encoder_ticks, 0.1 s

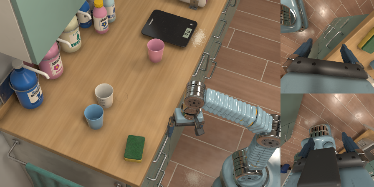R joints -21 9 2 71 -20 107 19, 424 -202 908, 0 0 -100, 0 -100 0, 94. L joints 71 -26 16 78 -10 106 -72, 177 469 946, -3 12 -99, 24 96 11, 94. Torso joints 240. Camera -477 883 2303, 53 -20 -82, -36 -93 -1
1805,2150,2073,2855,1825,3271,2262,94,2850,1748,2236,2940,1935,3249,1225,94,240

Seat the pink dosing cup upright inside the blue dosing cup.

1805,2150,2073,2854,1825,3271,2262,94,2823,1741,2273,2946,1898,3220,1185,94,240
